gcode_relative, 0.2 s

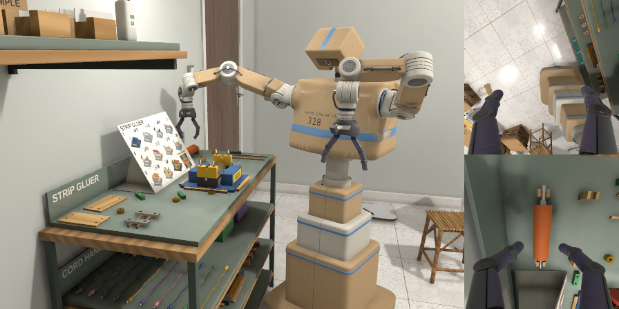R 215 -746 934, -1 1 -100, -41 91 1, 59, tips 0 -38 146, 0 37 146. L 391 219 995, 0 0 -100, 0 -100 0, 126, tips 0 75 146, 0 -74 147. Base. Camera 1624 826 1354, -72 -65 -24, -67 75 -1

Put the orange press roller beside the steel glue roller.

T1 G91 G1 X0.4 Y-0.1 Z-1.5 A0.0 B0.0 C0.0 S60.2
